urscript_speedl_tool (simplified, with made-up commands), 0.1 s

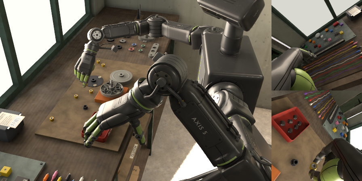R -222 831 1185, -23 97 4, -18 0 -98, 5, tips 15 33 124, 16 62 125, 7 44 68, -10 41 61, -22 40 55. L -38 519 519, 0 100 0, 99 0 -12, 96, tips 15 12 123, 21 -106 124, 4 -106 125, -13 -107 122, -28 -104 102. Base. Camera 976, 1 59 81, 100 -1 0

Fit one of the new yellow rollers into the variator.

right: speedl(in_tool([0.050, -0.084, -0.021, -0.12, -0.36, -0.61]), a=5)
right: rq_move(255)
right: set_thumb([0.000, 0.000, 0.000])
right: set_index([0.000, 0.000, 0.000])
right: set_middle([0.000, 0.000, 0.000])
right: set_ring([0.000, 0.000, 0.000])
right: set_little([0.000, 0.000, 0.000])
left: speedl(in_tool([0.000, 0.000, 0.000, 0.00, 0.00, 0.00]), a=5)
left: rq_move(0)
left: set_thumb([0.000, 0.000, 0.000])
left: set_index([0.000, 0.000, 0.000])
left: set_middle([0.000, 0.000, 0.000])
left: set_ring([0.000, 0.000, 0.000])
left: set_little([0.000, 0.000, 0.000])
set_base([0.000, 0.000, 0.00])
